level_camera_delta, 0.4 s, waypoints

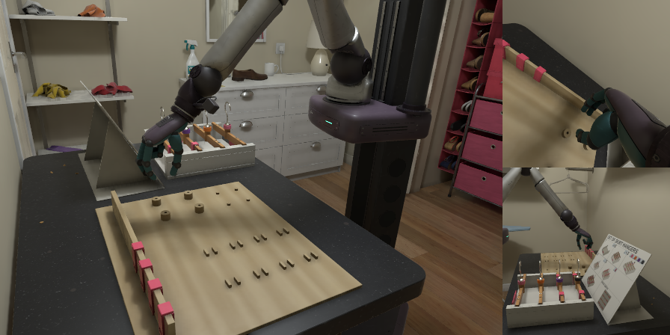R -197 341 798, -1 100 -1, -88 -2 -48, 34, tips 14 22 124, 23 71 125, 7 72 125, -10 40 66, -21 39 59. Base. Camera 1223, 1 37 93, 100 -3 0

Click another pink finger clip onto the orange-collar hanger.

R489521332501500500501t500500500i500500500m500501499r500500500l500500499 B500500500
